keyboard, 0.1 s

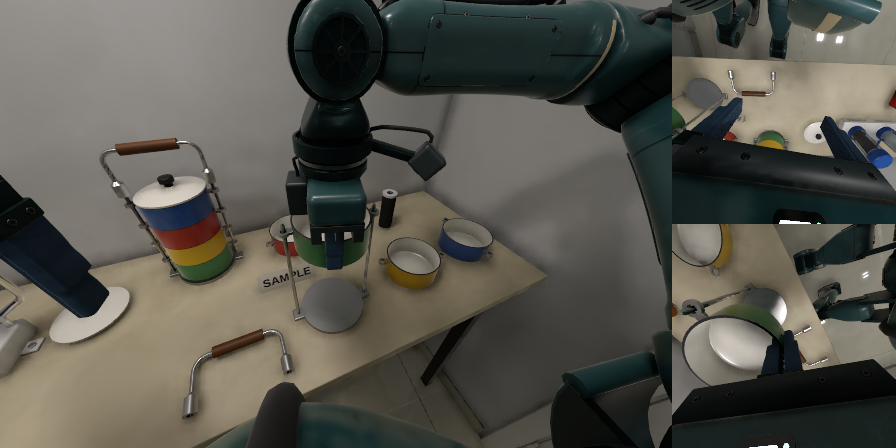R -3 208 201, 0 100 0, 8 0 -100, 4. L -236 136 82, 0 100 0, -98 0 -20, 110. Base. Camera 400, 0 61 79, 100 0 0

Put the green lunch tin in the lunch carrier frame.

R> f19 x4
